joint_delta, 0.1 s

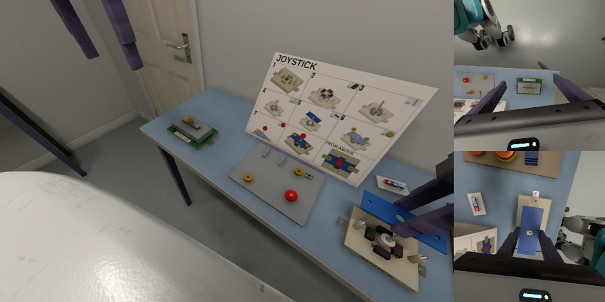R joints 112 55 -102 117 104 -90 -18, 396 -232 120, 0 0 -100, -98 20 0, 51. L joints 2 135 13 92 136 -99 11, 355 415 330, 0 0 -100, 0 100 0, 128. Torso joints 328. Base. Camera 140 35 445, 59 30 -75, 45 -89 0

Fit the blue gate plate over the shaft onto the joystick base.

R508545476524488503477485 L500501500499500500500500 B500500500
